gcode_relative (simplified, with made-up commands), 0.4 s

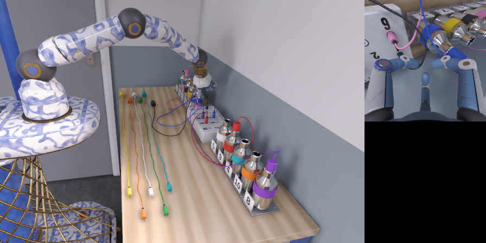R 736 221 136, 34 48 -81, 49 64 59, 28, tips 0 -22 132, 19 11 133, -19 11 133. Base. Camera 318 -843 559, 25 85 -47, 97 -25 6

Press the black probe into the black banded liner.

G91 G1 X0.0 Y0.0 Z0.0 A0.0 B0.0 C0.0 S27.9
M100 (base) 0.0 5.2 0.0
